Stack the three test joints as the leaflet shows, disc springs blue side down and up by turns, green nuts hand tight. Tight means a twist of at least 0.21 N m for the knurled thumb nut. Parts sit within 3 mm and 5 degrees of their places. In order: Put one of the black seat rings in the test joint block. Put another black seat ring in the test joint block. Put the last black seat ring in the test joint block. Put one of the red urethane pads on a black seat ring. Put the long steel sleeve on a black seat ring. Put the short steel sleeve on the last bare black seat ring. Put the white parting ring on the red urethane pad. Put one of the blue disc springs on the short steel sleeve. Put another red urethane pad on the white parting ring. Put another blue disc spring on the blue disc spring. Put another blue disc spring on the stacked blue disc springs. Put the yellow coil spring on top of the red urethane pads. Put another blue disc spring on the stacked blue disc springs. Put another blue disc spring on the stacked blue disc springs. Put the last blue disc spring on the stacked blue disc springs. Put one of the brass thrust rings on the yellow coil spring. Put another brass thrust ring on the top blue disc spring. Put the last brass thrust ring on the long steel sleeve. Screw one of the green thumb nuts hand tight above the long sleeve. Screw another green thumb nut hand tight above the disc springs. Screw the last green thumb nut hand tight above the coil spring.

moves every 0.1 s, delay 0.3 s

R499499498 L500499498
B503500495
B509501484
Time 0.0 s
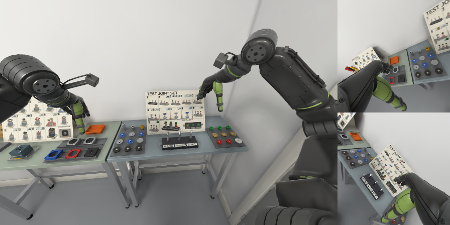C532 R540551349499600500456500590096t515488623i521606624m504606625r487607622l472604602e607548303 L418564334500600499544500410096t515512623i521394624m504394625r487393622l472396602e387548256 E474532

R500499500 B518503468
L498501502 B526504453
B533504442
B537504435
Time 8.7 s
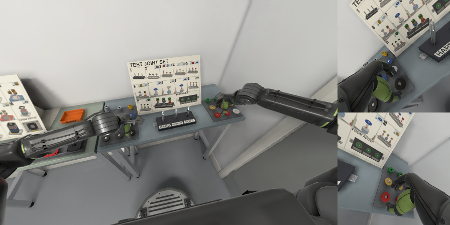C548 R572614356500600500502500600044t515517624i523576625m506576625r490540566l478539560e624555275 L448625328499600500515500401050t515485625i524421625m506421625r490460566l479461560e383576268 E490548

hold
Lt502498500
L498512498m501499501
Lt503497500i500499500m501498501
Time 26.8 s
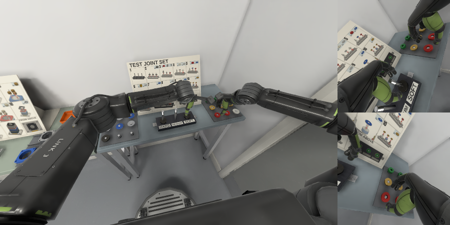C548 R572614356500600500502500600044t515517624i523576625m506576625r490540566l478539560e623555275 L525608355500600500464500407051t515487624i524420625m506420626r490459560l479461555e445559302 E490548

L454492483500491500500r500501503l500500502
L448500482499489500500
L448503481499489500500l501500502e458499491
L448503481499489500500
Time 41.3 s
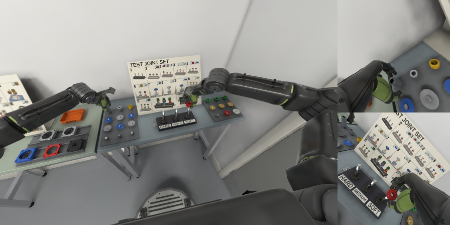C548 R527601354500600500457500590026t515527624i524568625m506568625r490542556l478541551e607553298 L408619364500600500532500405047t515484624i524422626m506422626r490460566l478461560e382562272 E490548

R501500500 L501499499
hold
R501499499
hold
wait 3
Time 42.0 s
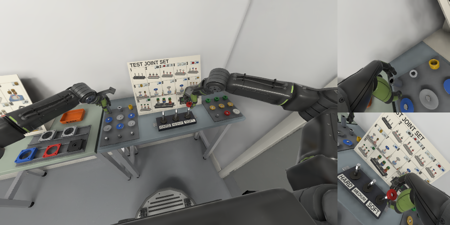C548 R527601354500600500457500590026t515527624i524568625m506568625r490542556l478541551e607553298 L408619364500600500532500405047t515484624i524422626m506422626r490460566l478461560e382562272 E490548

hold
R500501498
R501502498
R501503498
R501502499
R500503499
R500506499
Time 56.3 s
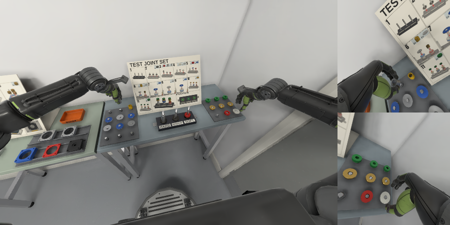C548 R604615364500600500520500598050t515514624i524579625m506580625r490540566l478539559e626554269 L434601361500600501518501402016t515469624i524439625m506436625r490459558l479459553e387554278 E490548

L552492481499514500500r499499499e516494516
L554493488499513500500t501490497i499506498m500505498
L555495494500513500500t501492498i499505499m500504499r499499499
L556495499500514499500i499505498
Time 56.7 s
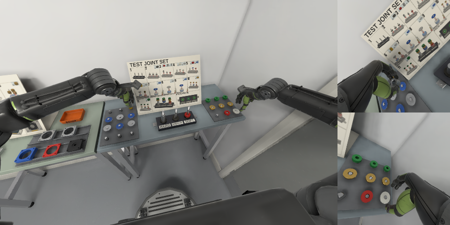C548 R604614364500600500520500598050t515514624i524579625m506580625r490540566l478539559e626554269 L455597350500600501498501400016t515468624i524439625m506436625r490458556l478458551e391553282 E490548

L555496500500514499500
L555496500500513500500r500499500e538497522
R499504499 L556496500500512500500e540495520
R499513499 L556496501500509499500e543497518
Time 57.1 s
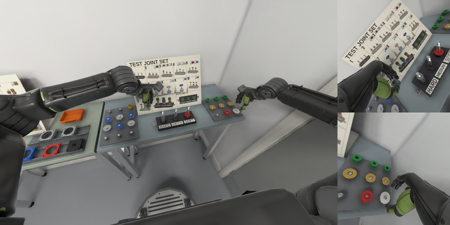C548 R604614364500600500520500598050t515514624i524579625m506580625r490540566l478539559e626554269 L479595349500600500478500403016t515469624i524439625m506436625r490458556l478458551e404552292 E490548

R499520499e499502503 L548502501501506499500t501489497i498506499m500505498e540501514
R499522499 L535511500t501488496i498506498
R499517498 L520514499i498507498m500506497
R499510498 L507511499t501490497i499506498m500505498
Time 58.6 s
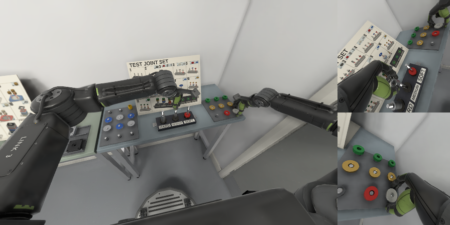C548 R603626364500600500520500598050t515514624i524579625m506580625r490540566l478539559e625556271 L508600350500600500464500407016t515469624i523439625m506436625r490457556l478458551e427554300 E490548

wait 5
L500498499
hold
L500499500
L499501499
L499503499
L499505499t500491498i500504499m501503499
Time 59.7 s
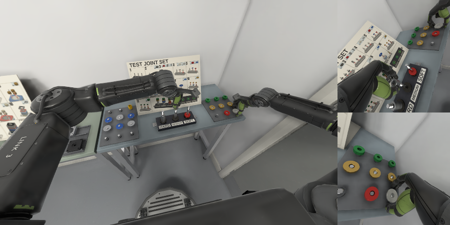C548 R603626364500600500520500598050t515514624i524579625m506580625r490540566l478539559e625556271 L508600350500600500464500407016t515469624i523439625m506436625r490457556l478458551e427554301 E490548

L499512499
L500519498
L500527498
L499531499
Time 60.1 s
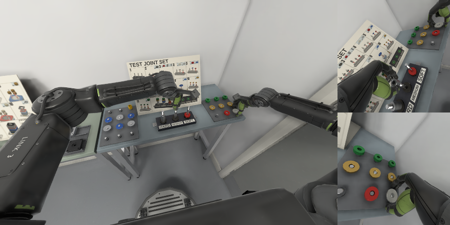C548 R603626364500600500520500598050t515514624i524579625m506580625r490540566l478539559e625556271 L508602350500600500464500407016t514469624i524439625m506436625r490457556l478458551e427556300 E490548

L499529499
L500523499e503511499
L500512499
hold
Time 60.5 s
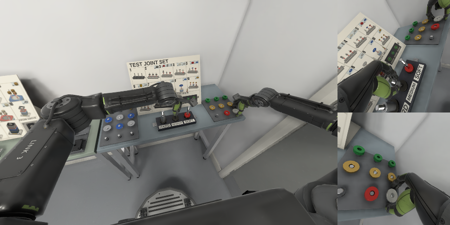C548 R603626364500600500520500598050t515514624i524579625m506580625r490540566l478539559e625556271 L508615350499600500464500407016t514468624i524439625m507435625r490457556l478458551e427564300 E490548

hold
hold
hold
Rt500505500i500495500m500495500 Lt502494498i499503499
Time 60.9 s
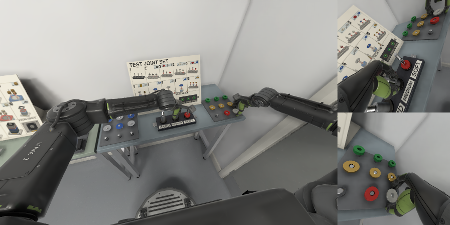C548 R603626364500600500520500598050t515514624i524579625m506580625r490540566l478539559e625556271 L509620350499600500464500407016t514468624i524439625m507435625r490457556l478458551e428565300 E490548

Lt501498500i500501500m500501500
Rt500505500i500495500m500495500 Lt500501500i500499500m500499500
Rt500504500i500495500m500495500 L499499498t500503500i500497500m500496500
Rt500504500i500495500m500495500 Lt500505500i500495500m500495500
Rt500504500i500495500m500495500 L499499499t501517500i500483500m500484500r500502503l501502503
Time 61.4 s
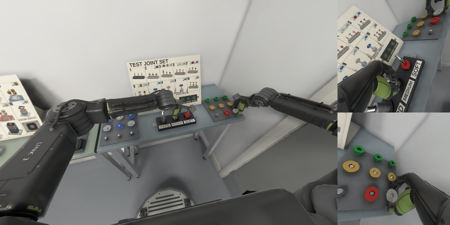C548 R603626364500600500520500598041t515518624i524574625m506575625r490540566l478539559e625556271 L509619350500600500464500407018t514470624i524439625m507435625r490457556l478458551e428565300 E490548

Rt500505500i500495500m500495500 Lt501514500m500488500r500503504l500501503
Rt500502500i500499500m500499500 Lm500492500r500502507l501502505
Rt500507499i499498499m500498499r500500499l500500499 Lr500500504l500501503
Rt501510498i499497499m500497498r500500497l501500497 Lr500500503
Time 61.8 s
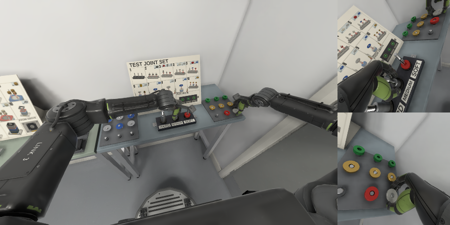C548 R603626364500600500520500598034t515521625i524570626m506570626r490540566l478539559e625556271 L508620350500600500464500407045t514483624i524424625m507422626r490459558l478459553e428565300 E490548

R499497498 L499497499r500500502l500500502
R499488498t501510498i500494499m500495499r500500497 L499486499r500500502
R499477499m500494499r500500497l501501498 L499472499r500500502
R499465499l501500498 L499460498r500500502l500500502
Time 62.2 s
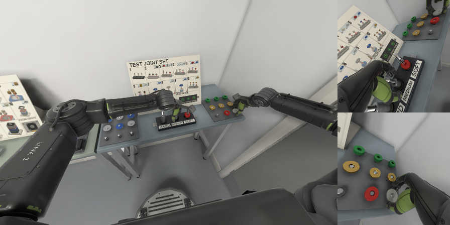C548 R603626364500600500520500598033t515522625i523570625m506571625r490540563l479539557e625556271 L509619350500600500464500407050t515486624i524421625m507420625r490460563l478460556e428564300 E490548

R496457499r500500497l500500498 L497455498500499500500e499476502
R485458497500497500500i499495499r500500497l500500498 L484461497500494500500e492476500
R471465495500493500500 L469473495500488500500l501501501e481483496
R458476494500490500500r500501498l500501498 L457487493500485500500e472492492
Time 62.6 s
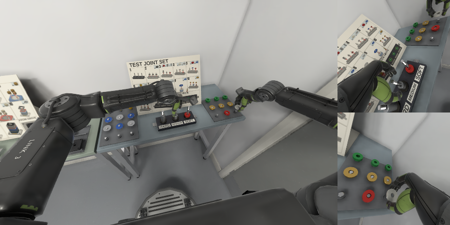C548 R602612364500600500520500598033t515522624i524569625m506570625r490540560l479540555e626554269 L508604350500600500464500407050t515486624i524421625m507420625r490459565l478460559e427557300 E490548

R450485494500487500500 L450497493500484500500e468498489
R449492493500486500500 L447505492499484500500e465501486
R449493492500486500500r499501499l500501499 L448507492499485500500
R449493491500486500500 L450511492500485500500
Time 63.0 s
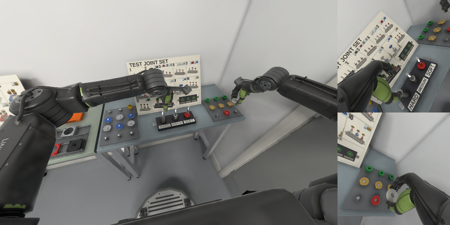C548 R586602362500600500506500600033t515522624i524569625m506570625r491541558l479540552e625552272 L492597348500600501484501401050t515486624i524421625m507420625r490460566l479461560e415552297 E490548

R448493492500485500500e490497521 L451515492500485500500
R448493492499485500500r500501499e488496523 L451519492500484501500
R448492492500486501500e486497523 L452520492500484501500
R449493492500486501500 L454523492499485500500
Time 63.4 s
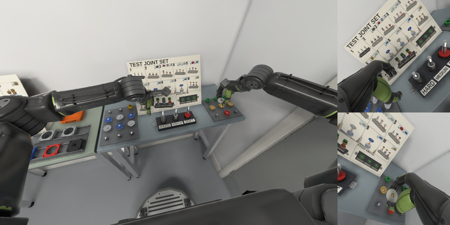C548 R565599359501600500484500599033t515522624i524569625m506570625r490542557l478541551e621552279 L470603345501600500507500400050t515486624i524421625m507420626r490460566l479461560e400555289 E490548

R449493492500486500500 L459524493500486500500
R449495492500489500500 L471527495500491500500
R453498492500492501500 L484529497
R466508494 L493528499e498510496
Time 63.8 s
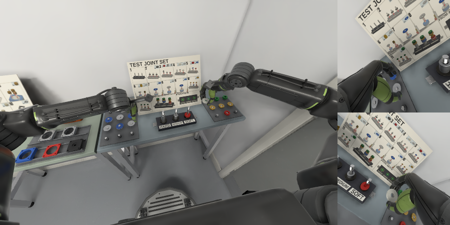C548 R543597356501600500463500593033t515522624i524569625m506570625r490542556l478541551e615551290 L451613342500600500530500404050t515486624i524421625m507420626r490460566l479461560e390560281 E490548

R480517496 L499525499
R492515498500500500500 L501516499
R498508498 L501508499
R500502499 L500502499
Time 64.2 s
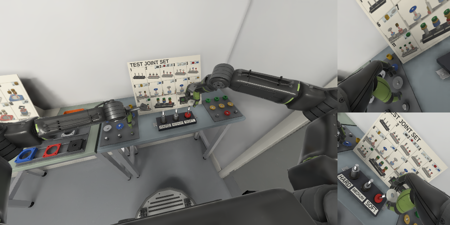C548 R528600354500600500457500590033t515522624i524569625m506570625r490542556l478541551e608553298 L446625341500600500532500405050t515486624i524421625m507420625r490460566l479461560e389565278 E490548

hold
hold
hold
Lm499501500
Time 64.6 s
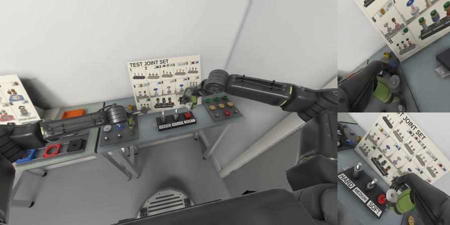C548 R527603354500600500457500590033t515522624i524569625m506570625r490542556l478541551e607554298 L446627341500600500532500405050t515486624i524421625m507420625r490460566l479461560e389567278 E490548

R501500499 L500500499
hold
R500499499
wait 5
R499500499
R499501499 Lm501500500
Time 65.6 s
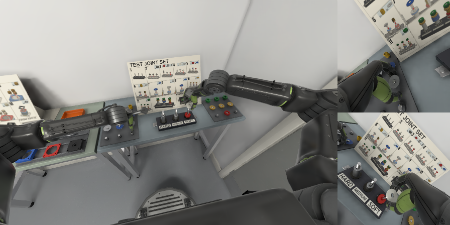C548 R527603354500600500457500590033t515522624i524569625m506570625r490542556l478541551e607554298 L446627341500600500532500405050t515486624i524421625m506421625r490460566l479461560e389567278 E490548

R499503499
R499505499
R500511499e500502500
R500517499e500504500
R500523499e498508501
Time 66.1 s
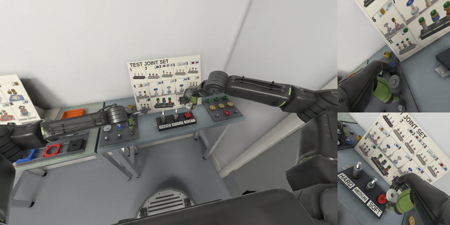C548 R527605354500600500457500590033t515522624i524569625m506570625r490542556l478541551e607555298 L446627341500600500532500405050t515486624i524421625m507421625r490460566l479461560e389567278 E490548

R500527499e498510501
R500525499
R500520498
R500510499 Lm499500500
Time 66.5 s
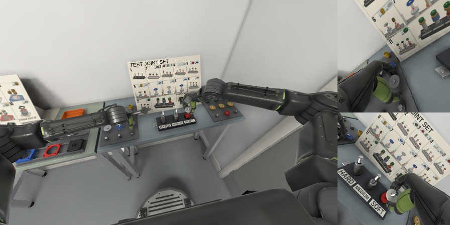C548 R527614354500600500457500590033t515522624i524569625m506570625r490542556l478541551e606558299 L446627341500600500532500405050t515486624i524421625m507421625r490460566l479461560e389567279 E490548

Lt501500500
hold
hold
hold
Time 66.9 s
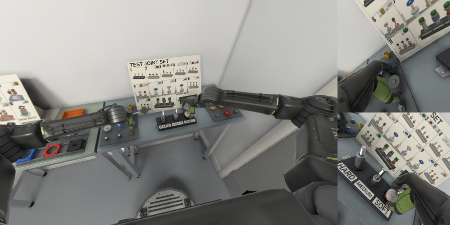C548 R527620354500600500457500590033t515522624i524569625m506570625r490542556l478541551e606560298 L446627341500600500532500405050t515486624i524421625m506421625r490460566l479461560e389567278 E490548

Rt501507499i499496500m500496499 L500497500t500495500i499505500m500505500
Rt500502500i500499500m500499500 L500496501
R499499499t500499500i500501500m500501500 L500496501t500495500i500505500
R499498499t500497500i500503500m500503500 Lt500496500i500505500m500504500
R500485499t500495500i500505500m500505500 L500498499t500496500i500505500m500504500
R500469499t500494500i500508500m500507500r500500503l500499502 Li500505500m500504500
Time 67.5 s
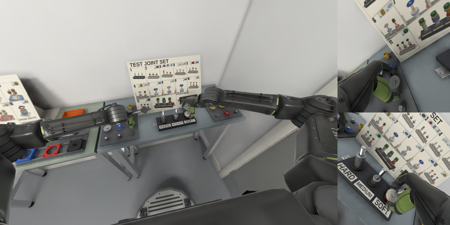C548 R527620354500600500457500590035t515521625i524570626m506571626r490542556l478541551e606560298 L447627342500600500532500405041t515481624i523425625m506425625r490460566l479461560e389566279 E490548

R500457499500501500500t500497500i500506500r500499504l500498505 Lt500496500i500505500m501500500
R502453499500503500500r500498507l500499504 Lt500496500i500499500
R516461501500507500500 Lt500498500i500501500m500502500l500500499
R533476503500511499500r500499505l500500502 Lr500500498l500499498
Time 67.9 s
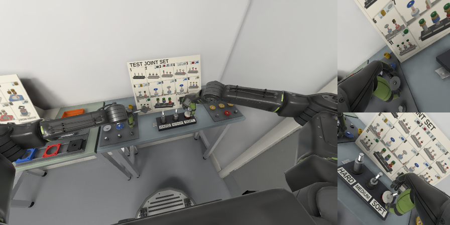C548 R527609354500600500457500590047t515515625i524577626m506577626r490542559l478540553e607556298 L447626342500600500532500405035t515478624i524430626m506428625r490460566l479461560e389566279 E490548

R545494504500513500500r500500502e521495478 Li500504499m500504499
R551507504500514500500r500500502e522498474 Lt500498499r500500498l500499498
R553513504500514500500l501500502
R553515504500514500500
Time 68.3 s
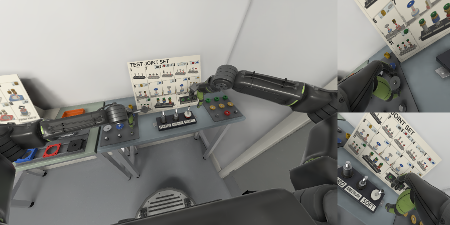C548 R539598355500600500471500596048t515516625i524578626m506578626r490540565l478540557e613552292 L447626342500600500532500405034t515478625i524430626m506428626r490460564l479460558e389566279 E490548

R553516505500514499500
R553516505500514499500l500499501 L500497499
R552515504500513500500 L499489499
R551516504501513500500 L499479499
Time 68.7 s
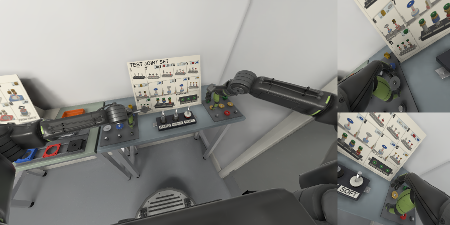C548 R562605358500600500492500600048t515516625i524578626m506578626r490540566l479540559e621553280 L447627342500600500532500405033t515478624i524431625m507428625r490460563l478460557e389566279 E490548

R542521503501509499500 L500468498
R531526502500505499500 L502460499500501500500r500500499e499479503
R516527501 L511459501500505500500t500498501i500502501m500503501r500500503l500501503
R505522500 L517469502500507500500i500503501r500500503
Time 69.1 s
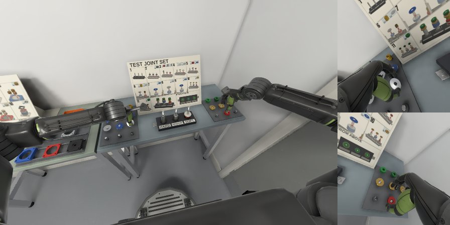C548 R584613360500600500509500600048t515516625i524578626m506578626r490540566l478539559e625555272 L447618342500600500532500405029t515476624i524433625m507431624r490460563l478460557e388563279 E490548

R500510499 L511486501500505500500t500497501i500504501m500504501
Lt500495500i500506500m500505500
Lt500495500i500506500m500505500
R499498499 L499499498t500495500i500507500m500506500l501500500
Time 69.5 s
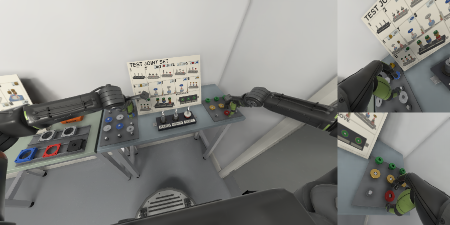C548 R588623360500600500511500599048t515516625i524578626m506578626r490540566l478539559e625556272 L452606343500600500525500403025t515474625i524435626m507434625r490460566l478461560e390556281 E490548

Lt500495500i500506500m500505500
Lt499495500i500507500m500506500
Lt499495500i500507500m500506500
Lt500495500m500506500
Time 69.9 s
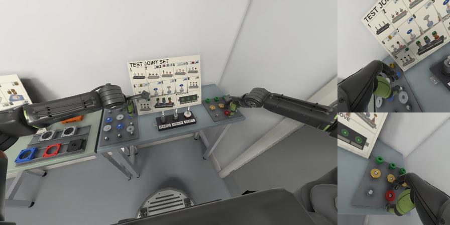C548 R588623360500600500511500599048t515516625i524578626m506578626r490540566l478539559e625556272 L452606342500600500525500403012t516468625i524443626m507440626r490460566l479461560e390557281 E490548

L499499499500503500500t500509500i500486499m500488500
L499499498500510500500t500522500i500472500m500475500
L498499498500516500500i501474500m500478500
L498499498501518500500i499484499m500486499
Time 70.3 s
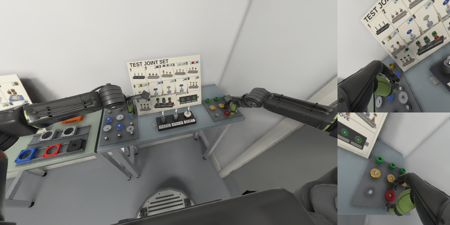C548 R588623360500600500511500599048t515516625i524578626m506578626r490540566l478539559e625556272 L452606342500600500523500403004t515464625i524447626m507444626r490460566l479461560e390557281 E490548

L498499497501518500500
L498499496500518500500
L497499496500517500500
L497499497500517499500
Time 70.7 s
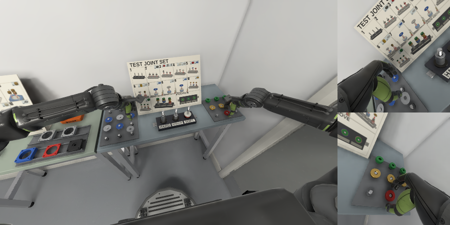C548 R588623360500600500511500599048t515516625i524578626m506578626r490540566l478539559e625556272 L451606342500600501498501400049t515485625i524421625m507421625r490460566l479461560e385557277 E490548

L497499497500518499500
L497499497500518500500e492496491
L497499496500517500500
L497498495500517500500
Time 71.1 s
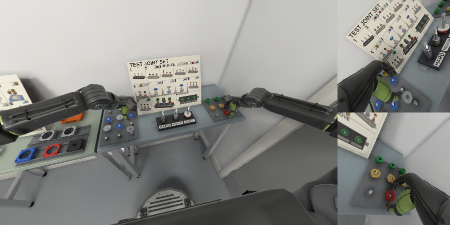C548 R588623360500600500511500599048t515516625i524578626m506578626r490540566l478539559e625556272 L451606341500600500472500404050t515486625i524420625m507420625r490460566l479461560e381557272 E490548

L497498496501518500500
L496499496500518500500
L496500495500517500500
L497499495500517500500
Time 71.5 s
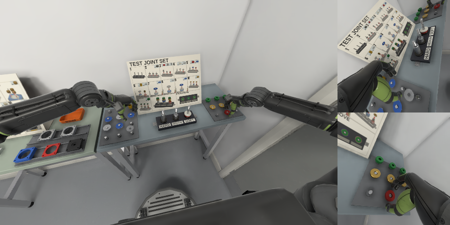C548 R588622360500600500511500599048t515516625i524578626m506578626r490540566l478539559e625556272 L450605340500600501448500415050t515486625i524420625m507420625r490460566l479461560e379555269 E490548

L497499495500518500500
L496499495500518500500e499500498
L496500496500517500500e501500501
L497500496500518500500
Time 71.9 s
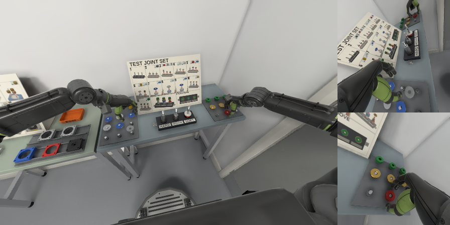C548 R588622360500600500511500599048t515516625i524578626m506578626r490540566l478539559e625556272 L449605338500600500427500431050t515486625i524420625m507420625r490460566l479461560e378556268 E490548

L497501495500518500500
L497498496500518500500
L498500497500517500500
L498500497500516500500
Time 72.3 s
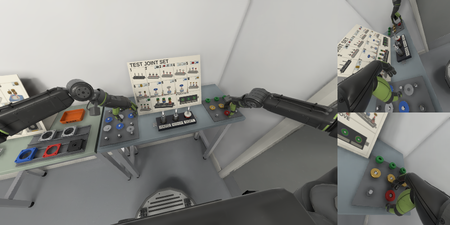C548 R588623360500600500511500599048t515516625i524578626m506578626r490540566l478539559e625556272 L447606336500600500412500453050t515486625i524420625m507420625r490460566l479461560e379558268 E490548

L497500497500513500500
L498500497500507500500
L498500497
hold
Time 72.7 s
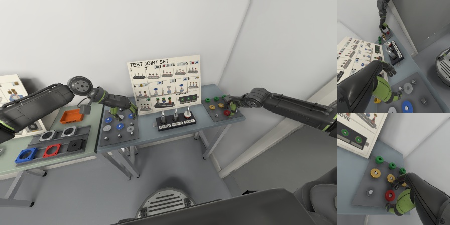C548 R588623360500600500511500599048t515516625i524578626m506578626r490540566l478539559e625556272 L446606335500600500403500475050t515486625i524420625m507420625r490460566l479461560e381559271 E490548

L498500497
L498502496
L498502497
hold
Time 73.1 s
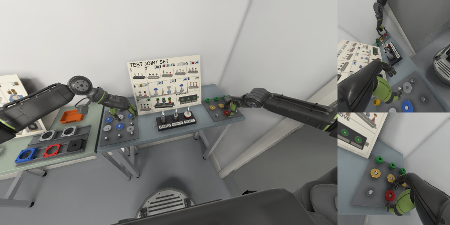C548 R588623360500600500511500599048t515516625i524578626m506578626r490540566l478539559e625556272 L446607335500600500403500477050t515486625i524420625m507420625r490460566l479461560e380560270 E490548

L499499499
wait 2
Lt500501500m500501500
L499499499t500506501i498493502m499511496
Lt500515501i496484501m498525483
Lt500521499i494478499m499532463
